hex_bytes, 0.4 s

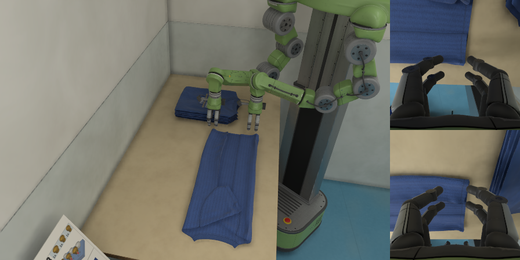R 104 1023 1410, 0 100 -1, 19 1 98, 44, tips 18 -30 147, 18 30 146, -18 30 146, -18 -30 146. L 302 1023 1374, 0 100 0, 19 0 98, 44, tips 18 30 147, 18 -30 146, -18 -30 146, -18 30 147. Base. Camera 1130, 0 61 79, 100 -1 0

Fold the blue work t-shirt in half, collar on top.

7FE7E8803800800800A688008008008008008008008008008008008007FD7E7803800800800A5B8008008008008008008008008008008008007FB80E800
